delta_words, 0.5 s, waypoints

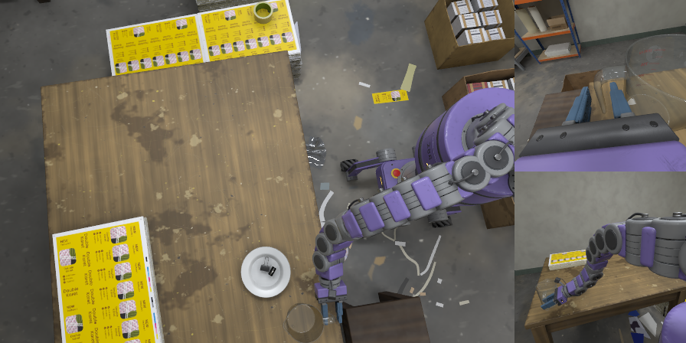R 245 1475 -178, 9 39 -91, -99 -6 -12, 36. Base. Camera 1561, 0 98 21, 100 0 0

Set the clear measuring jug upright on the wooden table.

R left 6 up 32 away 66 tipaway 0 B500500500
